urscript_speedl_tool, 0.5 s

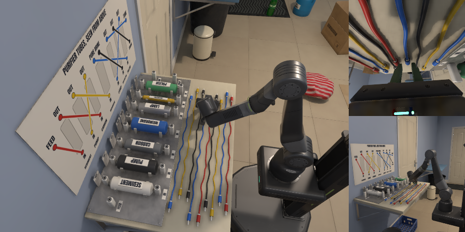R 173 970 834, 15 71 69, -98 1 21, 25. Base. Camera 999, 0 79 61, 100 0 0

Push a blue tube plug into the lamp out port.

speedl(in_tool([0.011, 0.000, 0.011, 0.00, 0.00, 0.00]), a=5)
rq_move(198)
set_base([0.000, 0.000, 0.000])
